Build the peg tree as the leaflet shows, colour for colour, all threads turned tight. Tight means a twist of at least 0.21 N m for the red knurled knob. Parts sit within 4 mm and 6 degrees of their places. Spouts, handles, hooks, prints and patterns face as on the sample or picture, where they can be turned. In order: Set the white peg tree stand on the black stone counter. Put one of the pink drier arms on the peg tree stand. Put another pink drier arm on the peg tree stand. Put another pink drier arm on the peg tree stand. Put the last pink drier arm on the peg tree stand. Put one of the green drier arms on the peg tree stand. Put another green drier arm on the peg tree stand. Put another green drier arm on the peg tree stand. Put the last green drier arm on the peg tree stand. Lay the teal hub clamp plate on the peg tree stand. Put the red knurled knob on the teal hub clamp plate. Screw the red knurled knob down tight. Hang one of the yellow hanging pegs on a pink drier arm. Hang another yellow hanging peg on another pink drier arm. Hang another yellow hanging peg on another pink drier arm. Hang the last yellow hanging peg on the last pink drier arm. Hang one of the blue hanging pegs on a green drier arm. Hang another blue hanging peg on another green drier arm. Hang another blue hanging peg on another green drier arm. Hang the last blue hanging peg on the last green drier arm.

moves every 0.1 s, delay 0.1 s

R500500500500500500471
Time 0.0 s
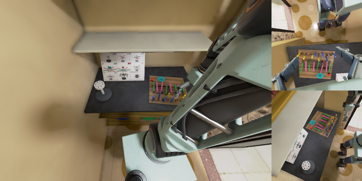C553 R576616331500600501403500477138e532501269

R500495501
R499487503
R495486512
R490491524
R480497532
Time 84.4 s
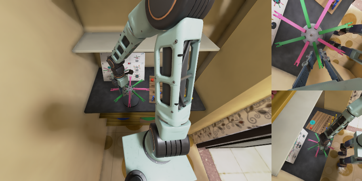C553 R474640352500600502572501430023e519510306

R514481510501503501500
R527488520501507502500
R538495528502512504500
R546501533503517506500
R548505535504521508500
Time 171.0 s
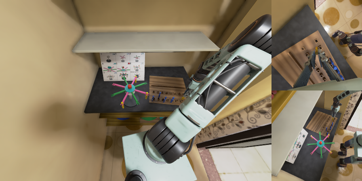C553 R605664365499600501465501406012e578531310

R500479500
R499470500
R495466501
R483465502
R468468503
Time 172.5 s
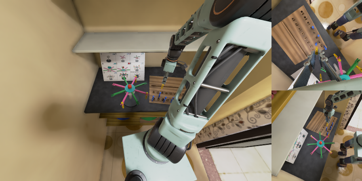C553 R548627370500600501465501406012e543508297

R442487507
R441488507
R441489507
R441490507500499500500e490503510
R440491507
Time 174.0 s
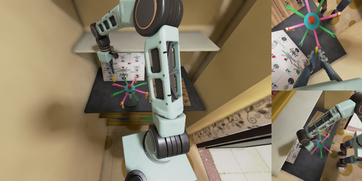C553 R452620380500600500467500406012e511521322

R494541501
R500536500
R501526500
R501513500
R500505500
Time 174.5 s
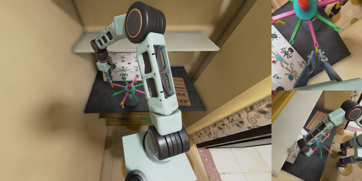C553 R447638380499600501467500406012e506529328

hold
hold
R502500497
R504501494499501500500
R508501494e507497499
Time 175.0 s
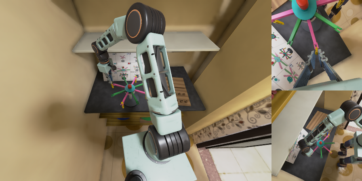C553 R447639379499600501466500406012e506529328

R510501495e508497499
R511500496e507496498
R510501496
R507502498
R504503499
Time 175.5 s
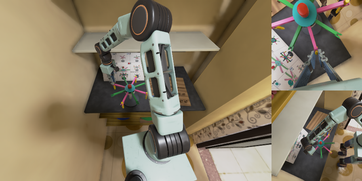C553 R452640377499600500466500406012e510526327

R501504500
R500504500
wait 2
R500500500
hold
R500500500500500500512
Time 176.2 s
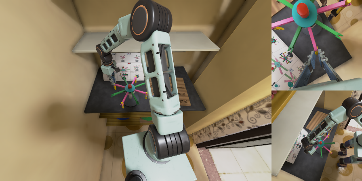C553 R453641377499600500466500406012e510527327

hold
hold
hold
hold
hold
R501492500
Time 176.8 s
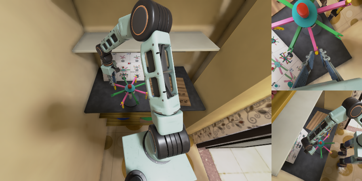C553 R453641377499600500466500406025e510527327

R503484499500500500505
R514480497
R526482495
R541484493
R551485490
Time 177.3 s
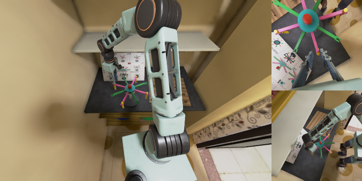C553 R459634376499600500466500406030e515522322

R556487489
R557490489
R557496490498501498500
R557502490498501497500
R556509490498501495500
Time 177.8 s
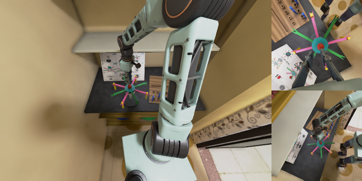C553 R491628370500600500465500406030e529510306

R556515489497502494500
R553521490497502493500
R551525491497502492500
R549528492498502493500
R546530492498502493500e512509515
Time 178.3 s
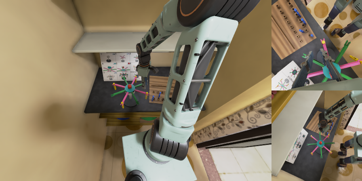C553 R518638366510599496463500407030e533511307

R537529493498501494500
R527526495499501495500
R514523497
R505520499
R500512500500500499500
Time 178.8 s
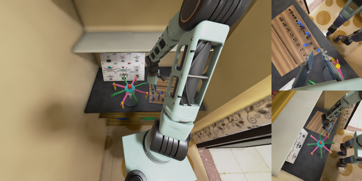C553 R536653363518598493460501408030e538516315

R499503500
hold
hold
R500505498500497500500
R499510496500494501500
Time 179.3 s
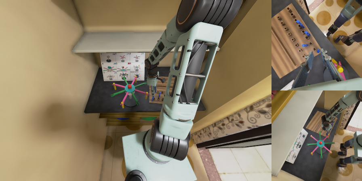C553 R536656363519598493460501408030e538517317

R499513496500494501500
R500513498500496500500
R500512500500498500500
R500509500
R500505500
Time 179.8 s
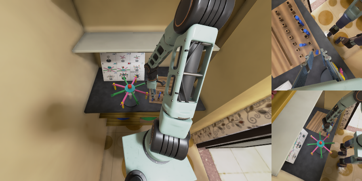C553 R536662361519598494468500405030e538520321

R499503500
R500502500
R500501500
hold
R500500500500500500479
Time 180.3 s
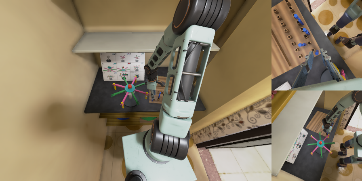C553 R536664361519598494468501405030e537521322

hold
hold
hold
hold
hold
